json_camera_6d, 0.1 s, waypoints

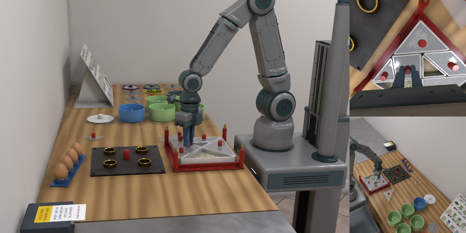R 49 94 1560, -2 96 29, 59 -22 77, 14. Base. Camera 609, 2 -95 -30
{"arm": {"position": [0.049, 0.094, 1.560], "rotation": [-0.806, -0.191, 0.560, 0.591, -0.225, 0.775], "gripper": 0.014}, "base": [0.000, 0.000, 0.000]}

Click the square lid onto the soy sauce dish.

{"arm": {"position": [0.049, 0.094, 1.560], "rotation": [-0.805, -0.196, 0.560, 0.593, -0.228, 0.772], "gripper": 0.031}, "base": [0.000, 0.000, -0.001]}
